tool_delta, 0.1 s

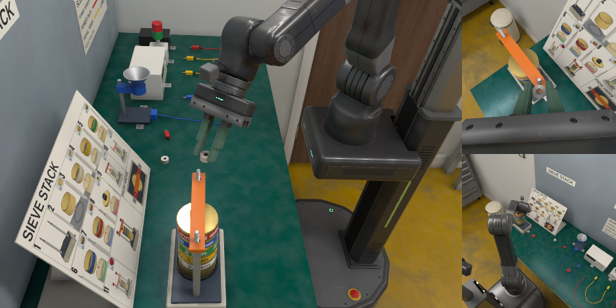R -16 511 552, -30 81 -50, -86 0 51, 21. Base. Camera 1602, 4 68 73, 100 -6 0

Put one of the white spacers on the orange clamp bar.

R504500505500501500480 B500500500
